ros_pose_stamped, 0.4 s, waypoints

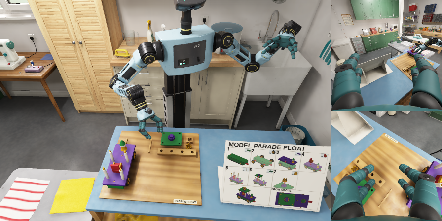R 441 -315 202, 63 20 -75, 31 -95 0, 52, tips 18 -34 131, 19 34 131, -19 35 131, -19 -35 131. L 402 338 501, 59 -79 -16, -80 -59 -7, 112, tips 19 66 131, 19 -66 131, -19 -66 131, -19 66 131. Base. Camera 1113 -428 945, -72 19 -66, 29 95 -4
right_pose: {position: {x: 0.4410, y: -0.3155, z: 0.2015}, orientation: {x: -0.924, y: -0.146, z: -0.349, w: 0.056}}
right_gripper: {position: 0.0518}
right_thumb: {thumb_x: 0.0181, thumb_y: -0.0340, thumb_z: 0.1312}
right_index: {index_x: 0.0186, index_y: 0.0340, index_z: 0.1314}
right_middle: {middle_x: -0.0186, middle_y: 0.0346, middle_z: 0.1309}
right_ring: {ring_x: -0.0186, ring_y: -0.0349, ring_z: 0.1308}
left_pose: {position: {x: 0.4016, y: 0.3383, z: 0.5008}, orientation: {x: 0.671, y: -0.364, z: 0.588, w: 0.268}}
left_gripper: {position: 0.1117}
left_thumb: {thumb_x: 0.0186, thumb_y: 0.0661, thumb_z: 0.1310}
left_index: {index_x: 0.0186, index_y: -0.0661, index_z: 0.1310}
left_middle: {middle_x: -0.0186, middle_y: -0.0661, middle_z: 0.1310}
left_ring: {ring_x: -0.0186, ring_y: 0.0661, ring_z: 0.1310}
base: {forward: 0.0000, left: 0.0000, turn_left: 0.000}

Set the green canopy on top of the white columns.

right_pose: {position: {x: 0.4000, y: -0.2513, z: 0.1612}, orientation: {x: -0.835, y: -0.380, z: -0.360, w: 0.168}}
right_thumb: {thumb_x: 0.0181, thumb_y: -0.0341, thumb_z: 0.1312}
right_index: {index_x: 0.0186, index_y: 0.0342, index_z: 0.1314}
right_middle: {middle_x: -0.0186, middle_y: 0.0346, middle_z: 0.1308}
right_ring: {ring_x: -0.0186, ring_y: -0.0349, ring_z: 0.1307}
left_pose: {position: {x: 0.4022, y: 0.3383, z: 0.5007}, orientation: {x: 0.671, y: -0.363, z: 0.588, w: 0.268}}
base: {forward: 0.0000, left: -0.0001, turn_left: 0.000}
